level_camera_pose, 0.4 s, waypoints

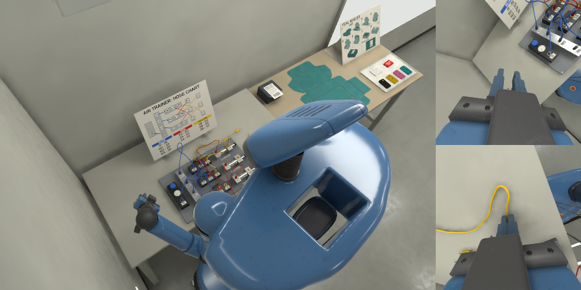R 368 1565 928, 0 100 0, 20 0 -98, 3. L -260 1279 524, -18 74 65, 81 49 -33, 22. Base. Camera 1586, 3 85 53, 100 -4 0
R592891482500600500520500402003 L435820381482574565581549467022 B500500500

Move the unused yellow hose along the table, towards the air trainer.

R592891482500600500520500402030
